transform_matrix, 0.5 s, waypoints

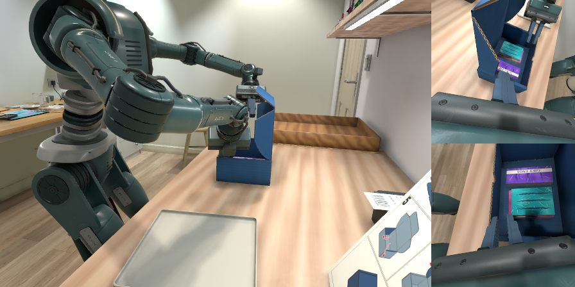R 386 -68 68, -1 64 -77, 100 2 1, 16. L 490 155 159, -1 -77 -64, -100 0 2, 0. Base. Camera 333 -884 345, 3 96 -28, 100 -2 2
right matrix: -0.021 1.000 -0.007 0.386 0.767 0.021 0.642 -0.068 0.642 0.008 -0.767 0.068; gripper: 0.016
left matrix: 0.012 -1.000 -0.012 0.490 -0.639 0.001 -0.769 0.155 0.769 0.017 -0.639 0.159; gripper: 0.000
base: 0.000 0.000 0.000

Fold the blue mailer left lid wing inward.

right matrix: -0.013 1.000 -0.017 0.400 0.726 0.022 0.687 -0.106 0.687 -0.003 -0.726 0.115; gripper: 0.058
left matrix: 0.014 -1.000 -0.011 0.533 -0.639 -0.001 -0.769 0.178 0.769 0.018 -0.639 0.177; gripper: 0.055
